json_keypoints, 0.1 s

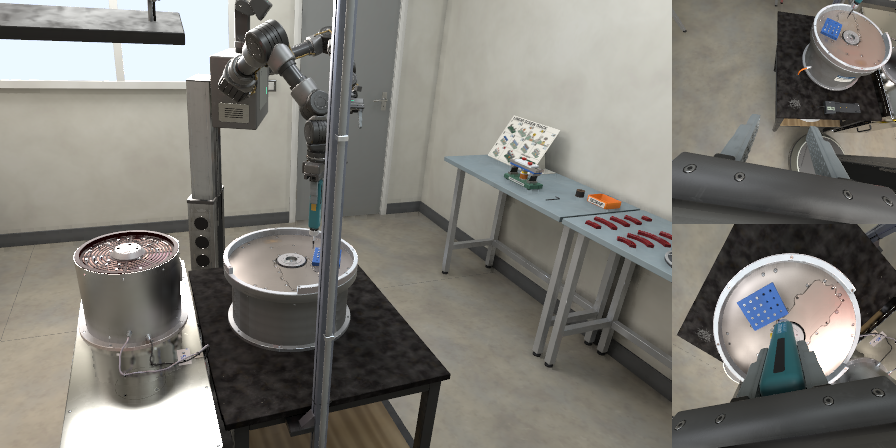R 391 -650 1151, 0 0 -100, -29 -96 0, 34. L 513 51 1234, 11 -63 -77, -98 -18 0, 60. Base. Camera 431 -2162 1711, 2 92 -39, 100 1 6
{"right": {"points": [390.9, -649.6, 1271.2, 399.2, -624.3, 1151.2, 383.3, -675.7, 1151.3]}, "left": {"points": [499.1, 126.8, 1326.5, 473.3, 43.8, 1234.6, 551.8, 58.0, 1234.4]}, "base": [0.0, 0.0, 0.000]}

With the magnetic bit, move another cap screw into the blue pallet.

{"right": {"points": [348.1, -657.7, 1299.0, 351.2, -648.3, 1179.0, 345.2, -667.6, 1179.0]}, "left": {"points": [497.3, 126.7, 1327.2, 471.9, 43.8, 1235.2, 550.3, 58.1, 1235.2]}, "base": [0.0, 0.3, 0.000]}
